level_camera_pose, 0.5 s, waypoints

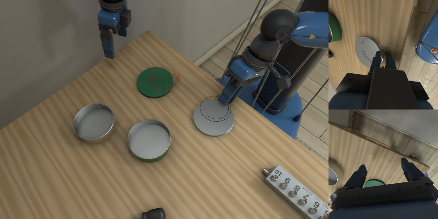R -171 535 541, -14 99 -8, 25 11 96, 94. L 149 585 364, -38 88 -26, 73 47 50, 17. Camera 605, -4 87 49, 100 5 0
R457634385486599492525511596094 L537646341462588474573547550017

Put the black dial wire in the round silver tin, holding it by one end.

L537646341462588474573547550000
